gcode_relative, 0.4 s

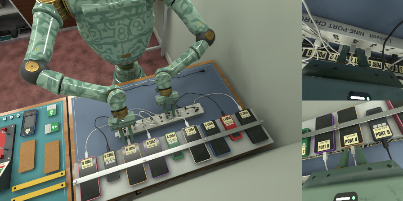R 604 -104 129, 71 0 -70, -1 -100 0, 25. L 524 136 58, 71 0 -71, 0 100 0, 29. Base. Camera 805 -52 832, -45 13 -88, 30 95 -1

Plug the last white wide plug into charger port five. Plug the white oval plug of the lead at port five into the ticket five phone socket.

T1 G91 G1 X-40.0 Y-0.4 Z25.8 A-0.5 B0.0 C-1.9 S31.9
T2 G91 G1 X-37.9 Y0.8 Z44.2 A2.2 B2.0 C-2.4 S28.9
